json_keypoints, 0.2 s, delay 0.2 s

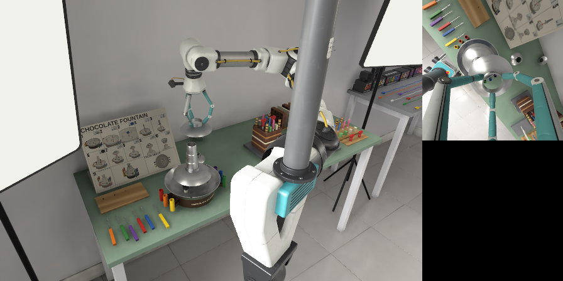R 530 -262 346, 8 -11 -99, 21 -97 13, 48, tips 0 -29 198, 27 16 199, -26 15 199. Base. Camera -227 483 907, 57 -63 -52, -74 -67 1
{"arm": {"points": [520.1, -248.9, 464.4, 522.9, -229.2, 341.3, 537.5, -295.1, 349.9], "thumb": [0.0, -29.2, 197.9], "index": [27.1, 16.4, 198.9], "middle": [-26.5, 14.9, 198.6]}, "base": [0.0, 0.0, 0.000]}

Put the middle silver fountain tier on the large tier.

{"arm": {"points": [502.2, -204.8, 432.4, 505.5, -192.2, 310.2, 521.0, -242.7, 317.0], "thumb": [0.0, -16.2, 194.8], "index": [6.3, 6.1, 192.9], "middle": [-7.2, 4.6, 192.9]}, "base": [0.1, 0.0, 0.000]}
